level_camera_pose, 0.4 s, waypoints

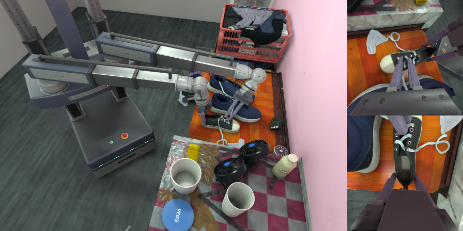R 159 880 642, 20 98 -6, -25 0 -97, 49. L 269 838 629, -47 80 -38, -85 -29 44, 12. Camera 912, -1 80 61, 100 1 0
R540720411520598494475500403049 L567710407453580462415471544012

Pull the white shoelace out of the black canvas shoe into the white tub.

R539720411520598495475500403039 L567711407457583465414473543012
